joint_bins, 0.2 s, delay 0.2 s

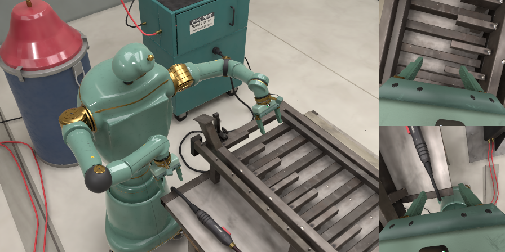R joints 105 15 -104 125 -135 91 88, 368 -2 890, 21 9 -97, -1 -100 -10, 80. L joints -24 67 48 123 -143 103 -18, 407 507 954, 44 7 -90, 2 -100 -8, 90. Torso joints 267. Camera 1294 -546 2247, -59 41 -69, 58 81 -2

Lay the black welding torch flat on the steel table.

done
